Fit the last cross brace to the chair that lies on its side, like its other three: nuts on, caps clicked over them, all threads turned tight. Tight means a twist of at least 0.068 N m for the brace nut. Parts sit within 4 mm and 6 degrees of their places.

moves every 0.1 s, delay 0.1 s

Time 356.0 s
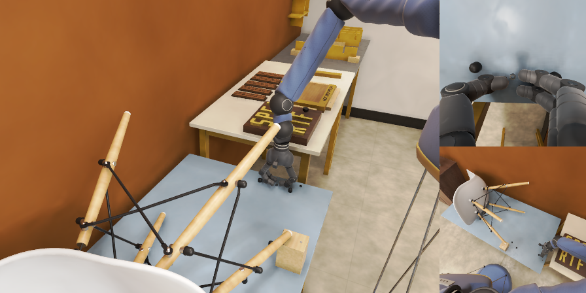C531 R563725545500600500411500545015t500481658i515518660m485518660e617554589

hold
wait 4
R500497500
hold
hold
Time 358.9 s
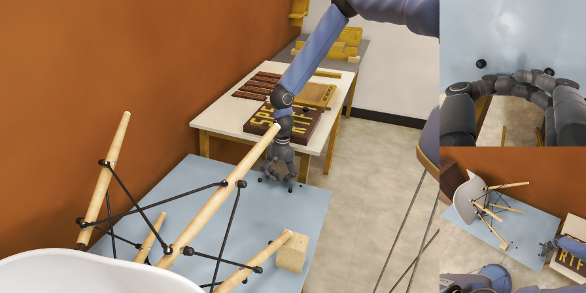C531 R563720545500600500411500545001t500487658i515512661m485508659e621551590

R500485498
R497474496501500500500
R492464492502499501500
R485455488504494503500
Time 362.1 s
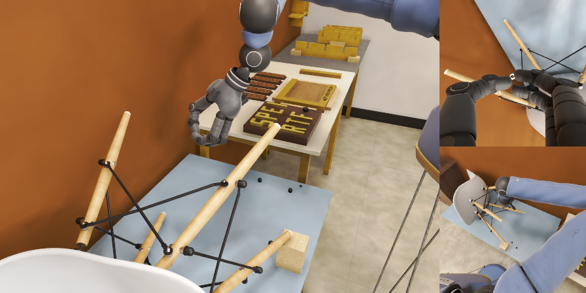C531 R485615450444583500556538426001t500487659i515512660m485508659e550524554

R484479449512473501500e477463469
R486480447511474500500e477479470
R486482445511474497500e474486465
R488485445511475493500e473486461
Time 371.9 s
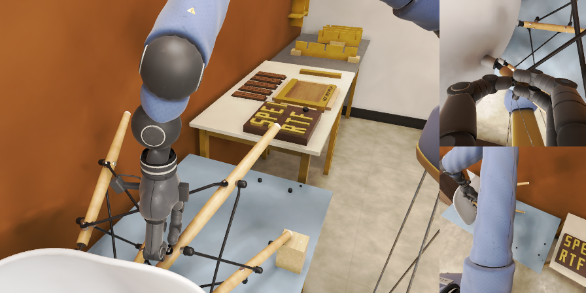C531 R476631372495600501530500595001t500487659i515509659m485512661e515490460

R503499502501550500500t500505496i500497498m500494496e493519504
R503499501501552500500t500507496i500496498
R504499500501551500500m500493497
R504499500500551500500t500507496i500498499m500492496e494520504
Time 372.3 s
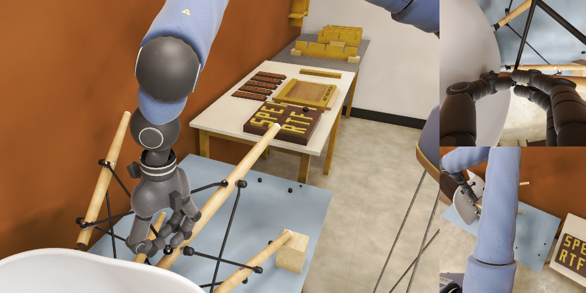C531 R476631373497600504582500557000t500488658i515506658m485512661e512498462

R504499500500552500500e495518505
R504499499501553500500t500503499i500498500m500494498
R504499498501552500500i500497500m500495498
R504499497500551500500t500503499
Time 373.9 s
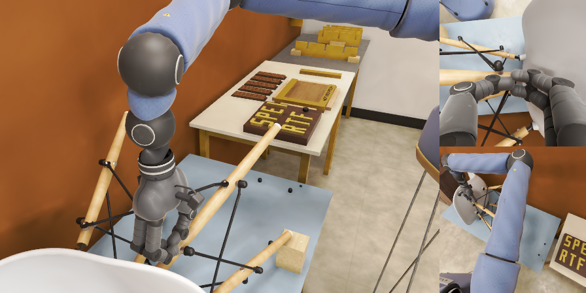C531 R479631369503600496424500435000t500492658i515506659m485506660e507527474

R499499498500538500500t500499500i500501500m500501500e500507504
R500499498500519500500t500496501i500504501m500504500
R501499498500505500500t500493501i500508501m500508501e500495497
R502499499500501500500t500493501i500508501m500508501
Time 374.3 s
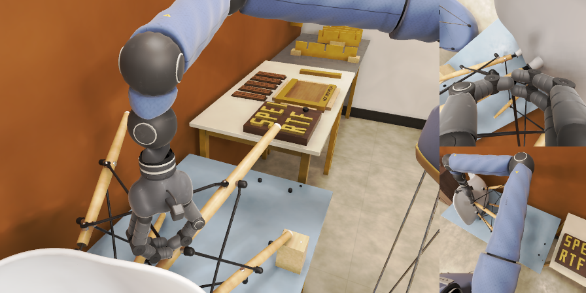C531 R478631369502600495410500457000t500489658i515509660m485509659e507528475

hold
Rt500497500m500503500
Rt500499500
R501499500500487500500
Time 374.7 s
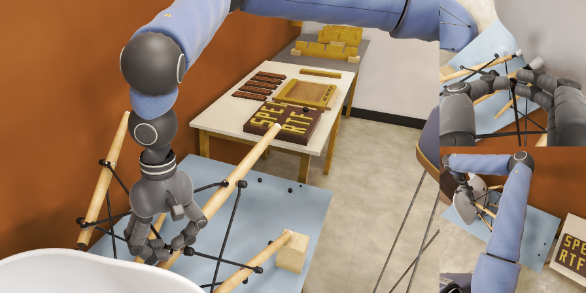C531 R478631369502600495409500458009t500483659i515514661m485515660e507527475

R503499501500468500500
R504498502500455500500e501486495
R504498502500451501500
R503498502500450501500
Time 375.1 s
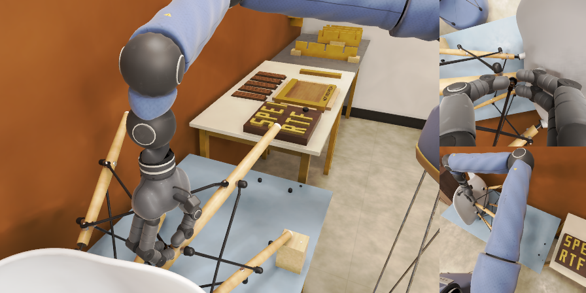C531 R479631370504600497447499415009t500483659i515515661m485515660e508522473

R502499502500450500500
R502499502501449500500e501483489
R501499503501449500500
R501498502500450500500
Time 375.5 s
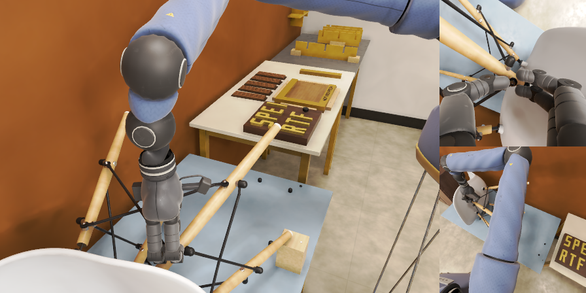C531 R480631371505600501517500401009t500483659i515515661m485515660e508515469

R500499502500449500500e502484489
R499498502500449500500
R499498501500452500500t500505500i500495500m500496500
R500499501500465500500i500494500m500495500e502489493
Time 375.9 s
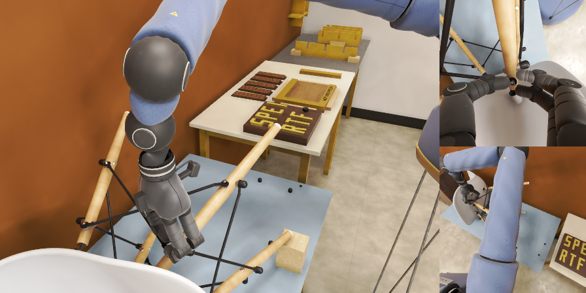C531 R479631373504600504578500438007t500484659i515514661m485515660e509508466

R501499500500480501500t500505500m500495500
Rt500499500i500495500m500495500
R502499499500504500500t500501499i500499499m500498499
R502499498500523500500t500504496i500498497m500497497
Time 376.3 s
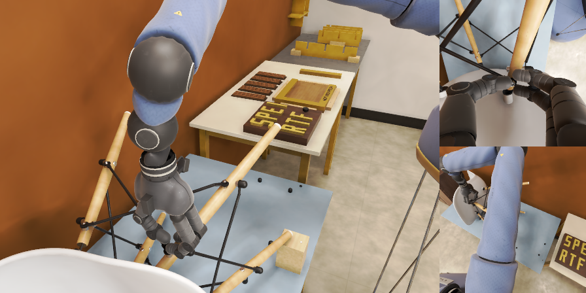C531 R479631373502600505587500451001t500486659i515508661m485511661e510506465

R503499497500541500500t500508495i500496497m500495496e497516507
R503499496500550500500
R503499495500551500500i500497499m500493497
R502499495500551500500i500498499m500492496e497520508
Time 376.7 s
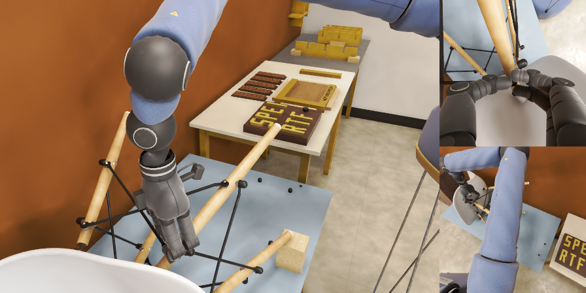C531 R480631372504600502539500408000t500487659i515504658m485512661e509513468

R502499495500551500500
R501499495500552500500
R500499495500552500500
R499499495500550500500e498517506
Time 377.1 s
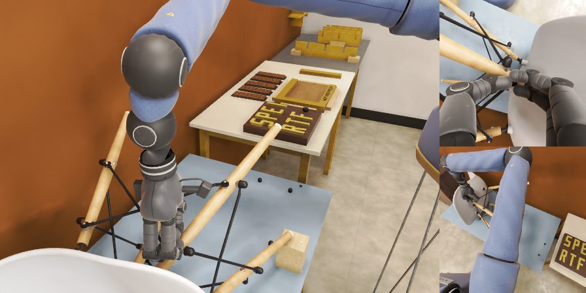C531 R480631370504600498466500406000t500487659i515503657m485512661e508521472

R499499496500549500500e499514506
R499499496500549500500e499515506
R499499496500549500500e499516506
R498499497500543500500t500505497m500495497e499513504
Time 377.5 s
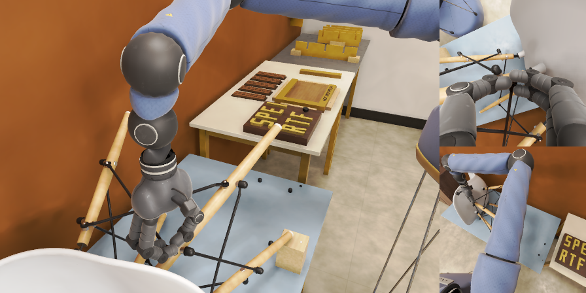C531 R479631369502600495413500451000t500487659i515503657m485512661e507526474

R500499498500527500500t500501499m500499499e500503502
R501499498500510500500t500499500i500501500m500501500
R501499499500502500500t500497500i500503500m500503500
Rt500496500i500504500m500504500
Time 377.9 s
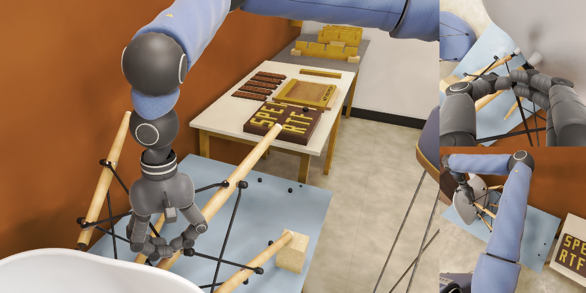C531 R478631369501600495403500474002t500485659i515505657m485514660e507526475

Rt500497500i500508501m500502500
Rt500499500i500508502
R502499499500494500500e500497498
R503499499500476500500i500504502
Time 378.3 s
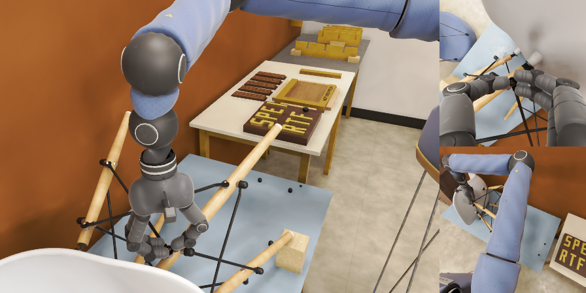C531 R478631369502600495404500471008t500483659i515512659m485515660e507526475

R503498500500459500500
R504499501500452500500e501486494
R504498501500451500500
R503498502500450500500
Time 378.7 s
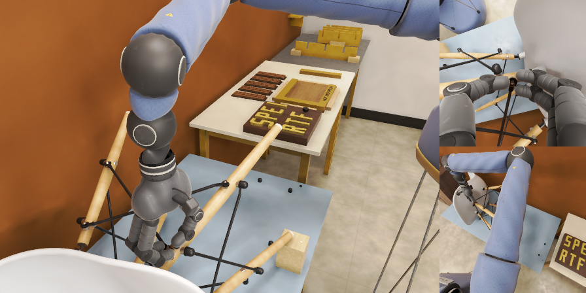C531 R479631370504600497441500419009t500483659i515514660m485515660e508520472

R502499502500450500500
R501499502500450500500e501485489
R502499502500450500500
R501498502500449500500e503480490
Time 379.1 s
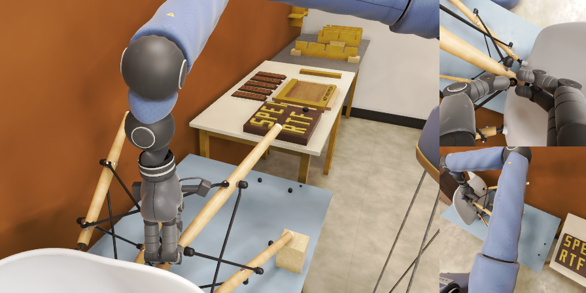C531 R480631371505600501510500401009t500483659i515514660m485515660e509513469

R501499502500449500500
R500498503500449501500
R500499502500456500500t500506500i500495501m500494500e503484491
R500498501500471500500
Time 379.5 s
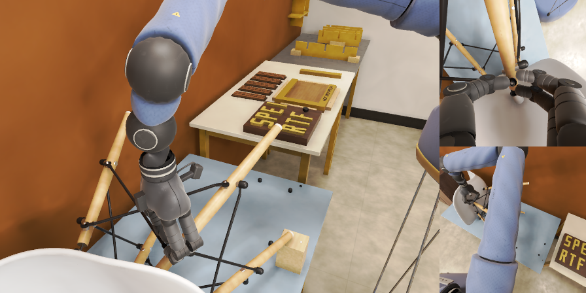C531 R479631372504600504573500431007t500485659i515514660m485514661e510505465

R501499499500486500500t500505500i500495500m500494500
R501499499500496500500t500501499i500499499m500499499
R502499499500510500500t500504497i500498498m500497497
R502499498500531500500t500506495i500497497m500495496
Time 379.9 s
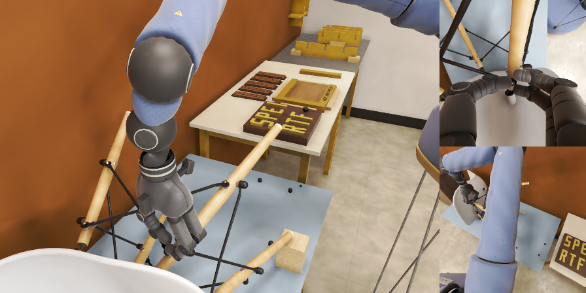C531 R479631372504600504577500437001t500487660i515509660m485511661e510504464

R503499497500545500500t500507494i500496497m500494496e496519509
R503499495500550500500t500507495i500496498m500492496
R502499495501551500500t500507496
R501499495501551500500e497520509
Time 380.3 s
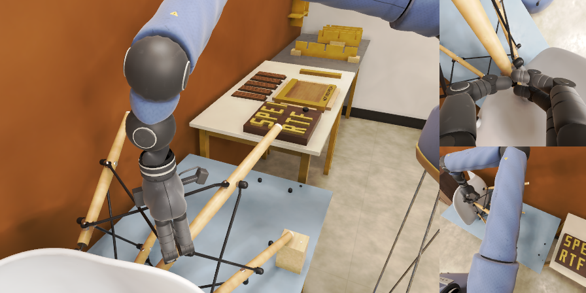C531 R480631371505600501519500402000t500487659i515505657m485512661e509512468

R501499495500551500500e497520507
R500499495500551500500m500491496e497521508
R499499496500551500500e498519509
R499499496500551500500
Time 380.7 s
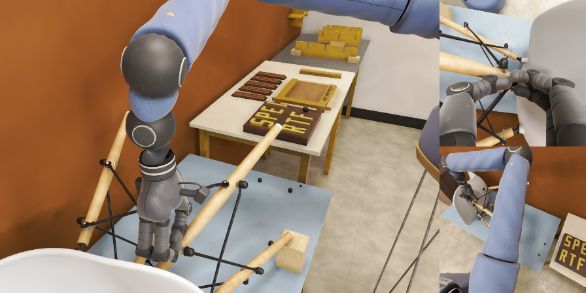C531 R480631370505600497448500415000t500487659i515504657m485512661e508519472

R498499497500551500500
R499499497500542500500t500504498m500495498e499513504
R500499498500523500500t500501500m500499500e500500500
R501500498500508500500t500498500i500502500m500501500
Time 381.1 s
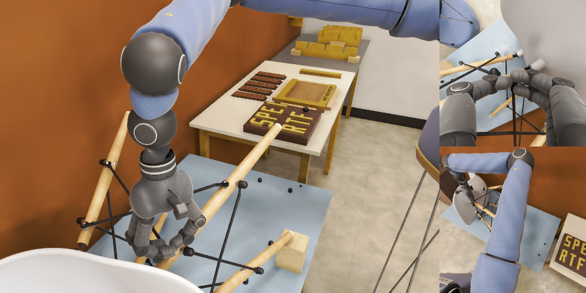C531 R479631369502600495410500456000t500487659i515504657m485512661e508523474

R501499499t500497500i500503500m500503500
Rt500496500i500504500m500505500
Rt500498500i500506502m500503500
Ri500506502m500501499
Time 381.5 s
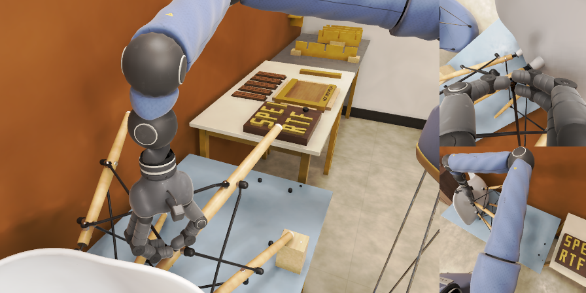C531 R479631369502600495410500457006t500484659i515509657m485516661e508523474

R502499499500491500500t500500499i500505502m500499499e500496497
R503499500500472500500i500504502
R503498501500457501500
R504499501500452501500e501487491
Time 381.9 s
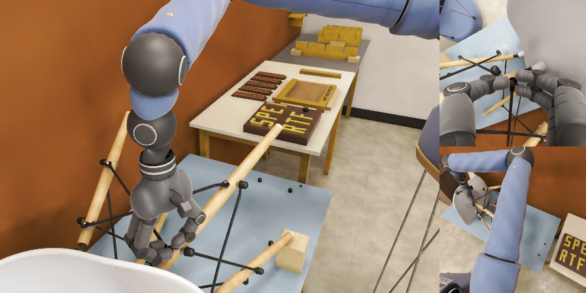C531 R479631369504600496436500423009t500484658i515514660m485515660e508519473

R503499502500451500500e502482490
R502498502500450500500
R502498502500450500500
R502499502500449500500e502484487
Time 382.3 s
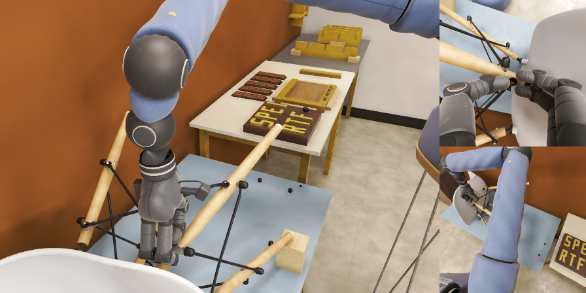C531 R480631371505600499494500400009t500484658i515514660m485515660e509512469

R501499502500449500500
R500498503500448500500
R500499502500449500500e504480488
R499499502500449501500t500502500i500499500m500498500
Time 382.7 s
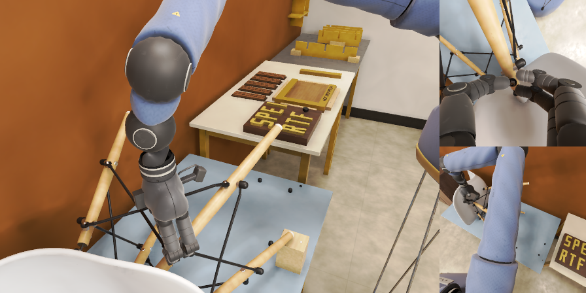C531 R480631372504600503564500423009t500484658i515514660m485515660e510503464

R499498501500460501500t500505500i500495500m500495500
R500499500500475500500t500505500m500495500
R501498499t500504500i500495500m500495500
R502499499500500500500t500500499i500500499m500499499
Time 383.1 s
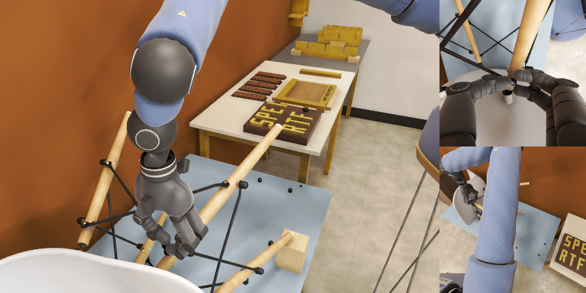C531 R479631373503600504589500454002t500487659i515510660m485512661e512499462

R502499499501517500500t500503497i500499499m500497497
R503499498501537500500t500506496i500497498m500495496e496515506
R503499496500549500500t500507496i500496498m500493496
R503499496500550500500
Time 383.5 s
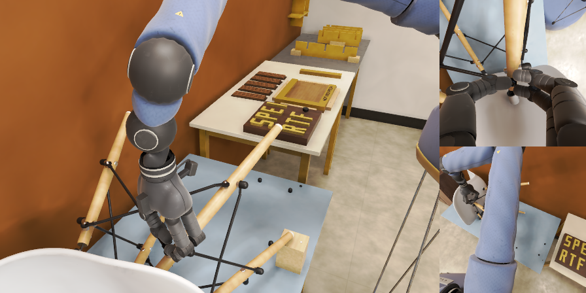C531 R480631372504600503561500421000t500487659i515507658m485512661e510504464

R502499496500550500500t500507496i500498499m500492496e495523509
R502499495500551500500t500507496i500498500e496520509
R501499495500550500500m500491496e497519510
R501499495500550500500i500499500
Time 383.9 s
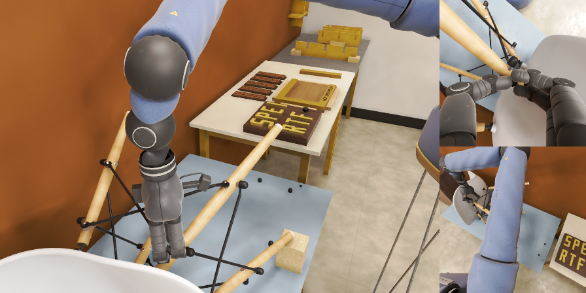C531 R480631371505600499492500400000t500487659i515505658m485512661e509512469

R499499496501550500500
R499499496501550500500e497521507
R498499497500551500500e498518507
R499500497500549500500t500506496m500493496
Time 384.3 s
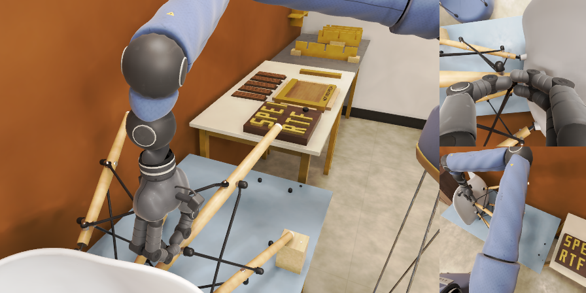C531 R479631369504600496428500431000t500487659i515505658m485512661e508519472

R499500498500534500500t500503499m500497499e499509503
R501500499500515500500t500499500m500501500e500499499
R500499499500504501500t500498500i500502500m500502500
R501499499t500496500i500504500m500503500
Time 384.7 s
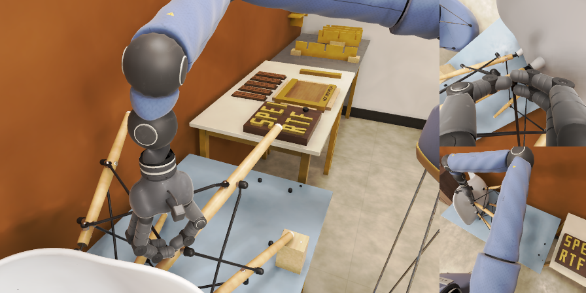C531 R479631369502600495410500457000t500486659i515505657m485513661e508520473

Rt500496500i500505500m500503500
Rt500498500i500507501
R502499499500499500500i500506502m500500499
R503499499500483500500e500495495
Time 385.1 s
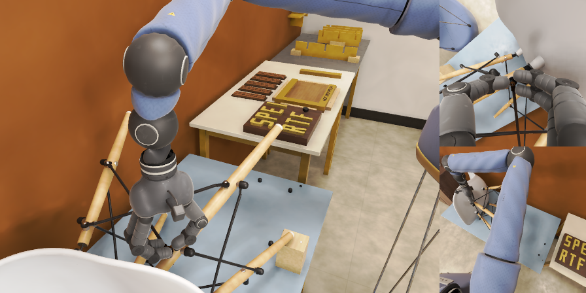C531 R479631369502600495410500457008t500483659i515512658m485515661e508520474

R504499500500464500500
R504498501500453500500i500502501e502483492
R503498502500450500500
R502498502500449500500
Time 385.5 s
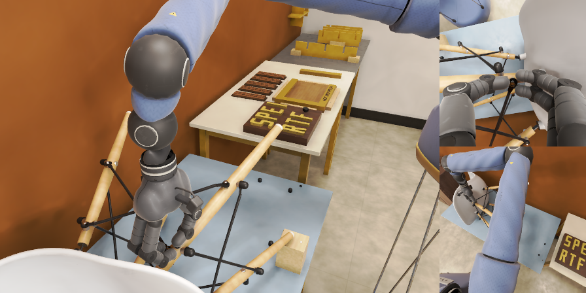C531 R480631370504600497450500413009t500483659i515514660m485515660e509513470

R502499502500449500500e502484488
R502499502500450500500
R501498502500449500500
R501499502500450500500e503482486
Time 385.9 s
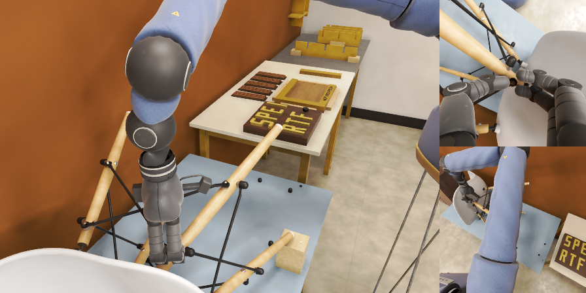C531 R480631371505600501522500403009t500483659i515515660m485515660e510506466

R500499503500450500500
R500498502500450500500
R499498502500451500500t500503500i500498501m500497500e505482487
R499498500500462500500t500506500i500495501m500495500
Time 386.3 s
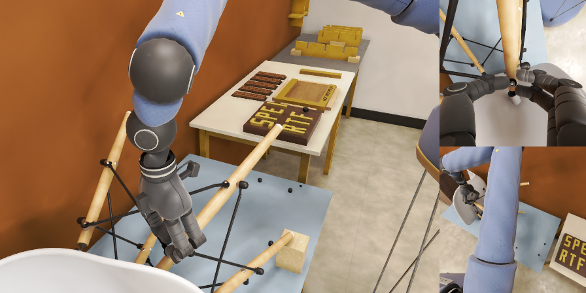C531 R479631372504600504582500442008t500484659i515515660m485514660e512497461

R500498500500478500500i500495500m500495500
R501499500500491500500t500500499i500494500m500495500
R502499499500500500500t500501498i500499499m500499499
R502499498500519501500t500504496i500498498m500497497
